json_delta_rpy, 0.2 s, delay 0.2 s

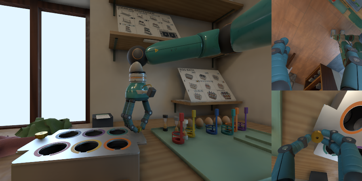R 429 -346 112, 0 -1 -100, 18 98 -1, 21, tips 0 -20 146, 12 19 146, -12 18 146. L 246 470 242, 0 0 -100, 0 -100 0, 126, tips 0 75 145, 12 -74 147, -12 -74 147. Base. Head -46 0. Camera 167 -65 233, 70 -72 0, -72 -70 0

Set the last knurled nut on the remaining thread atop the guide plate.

{"right": {"rotation": {"roll": 0.0, "pitch": 0.0, "yaw": -1.6}, "grip": 0.04}}
